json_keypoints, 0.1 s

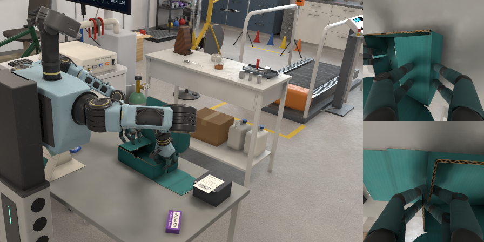R 457 -215 49, 24 0 -97, -3 100 0, 0, tips 19 2 128, 19 15 129, -19 5 130, -19 -7 131. L 469 18 79, -3 -48 -88, 4 88 -48, 36, tips 19 26 131, 19 -27 131, -19 -28 131, -19 26 131. Base. Camera -727 -1197 968, 72 56 -41, 64 -77 7
{"right": {"points": [427.9, -214.9, 165.1, 457.3, -224.5, 48.7, 456.8, -204.5, 48.6], "thumb": [18.6, 1.9, 127.6], "index": [18.6, 15.1, 129.1], "middle": [-18.6, 5.4, 130.3], "ring": [-18.6, -6.8, 130.8]}, "left": {"points": [472.4, 75.7, 183.7, 470.5, 42.5, 65.0, 468.2, -6.7, 92.2], "thumb": [18.7, 25.6, 130.7], "index": [18.6, -26.9, 131.1], "middle": [-18.6, -27.8, 131.3], "ring": [-18.6, 25.8, 130.8]}, "base": [0.0, 0.0, 0.000]}

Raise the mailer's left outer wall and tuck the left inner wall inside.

{"right": {"points": [429.2, -215.2, 158.2, 457.9, -225.4, 41.6, 457.3, -205.4, 41.5], "thumb": [19.0, 14.3, 120.1], "index": [18.6, -2.9, 121.2], "middle": [-18.6, -28.4, 106.3], "ring": [-18.6, 28.0, 105.7]}, "left": {"points": [471.5, 50.2, 184.0, 471.2, 35.7, 62.9, 469.2, -5.9, 75.7], "thumb": [18.7, 20.6, 129.7], "index": [18.6, -17.9, 129.1], "middle": [-18.6, -17.8, 129.3], "ring": [-18.6, 16.8, 128.8]}}
